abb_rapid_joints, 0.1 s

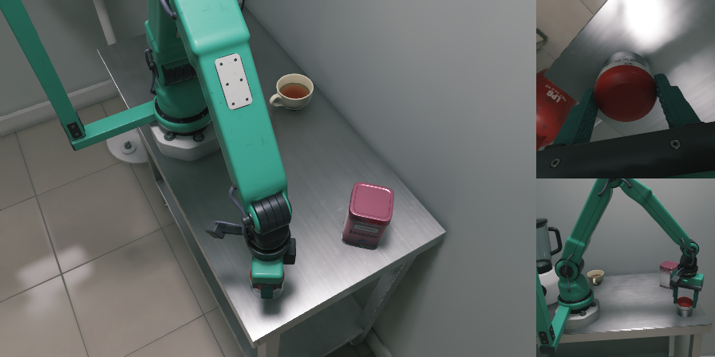R joints 4 27 113 40 116, 420 -29 51, 0 0 -100, -86 50 0, 60. Camera 702 -196 815, -50 29 -82, 49 87 1
MoveAbsJ [4.0,26.6,113.0,40.3,116.3], vmax, fine, tool0;
g_MoveTo 60.4;

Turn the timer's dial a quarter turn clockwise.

MoveAbsJ [3.9,26.9,113.3,39.7,116.7], vmax, fine, tool0;
g_MoveTo 44.9;
